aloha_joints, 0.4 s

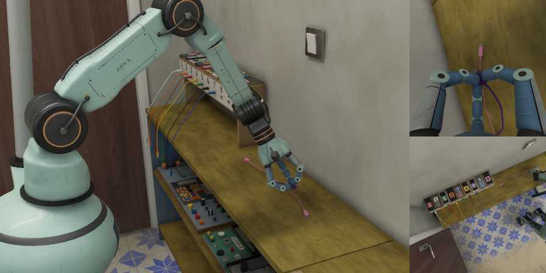R joints -5 44 99 -70 30 -58, 570 -68 830, 31 -43 -84, -48 69 -54, 8, tips 0 -5 130, 15 7 132, -13 6 132. Torso joints 277. Base. Camera -122 -1028 1460, 38 85 -37, 90 -42 -5
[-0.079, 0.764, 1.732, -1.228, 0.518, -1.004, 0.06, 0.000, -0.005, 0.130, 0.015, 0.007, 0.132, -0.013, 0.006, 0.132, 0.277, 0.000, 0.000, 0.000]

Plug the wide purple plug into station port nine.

[-0.044, 0.695, 1.934, -1.674, 0.395, -0.757, 0.00, 0.000, -0.006, 0.130, 0.010, 0.006, 0.130, -0.008, 0.005, 0.129, 0.277, 0.000, 0.000, 0.000]
